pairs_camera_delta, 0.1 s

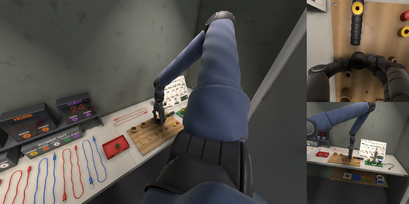R 44 161 978, -1 83 56, 59 45 -67, 50, tips 0 -37 177, 15 35 178, -15 35 178. Base. Head -57 33. Camera 701, 0 -83 -55

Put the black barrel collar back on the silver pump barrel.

position x=+0 y=+0 z=+0 grip=-9 thumb thumb_x=+0 thumb_y=+4 thumb_z=+0 index index_x=+0 index_y=-4 index_z=+0 middle middle_x=+0 middle_y=-4 middle_z=+0 | base forward=+0 left=+0 turn_left=+0.0
